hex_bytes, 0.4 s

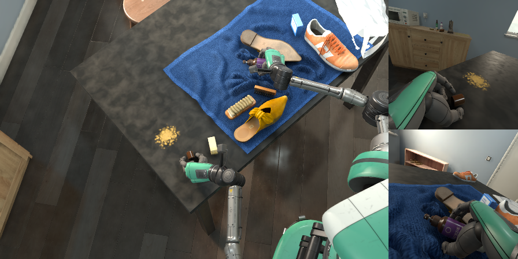R 136 1279 872, -29 91 31, 18 -26 95, 51, tips 15 13 125, 24 80 126, 6 79 125, -10 40 67, -22 39 60. L -143 1292 497, -25 68 69, 97 11 24, 21, tips 17 -22 124, 15 -71 125, 7 -44 72, -10 -40 62, -22 -40 56. Camera 1307, -9 90 42, 99 10 0

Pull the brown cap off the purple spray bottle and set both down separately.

8B37F757B8008008005C57FE7FA7F98008008008008008008037FE7F38008008009B17DA5EE800800800B7981C7BE8008008008008008018068058038247FE80281B
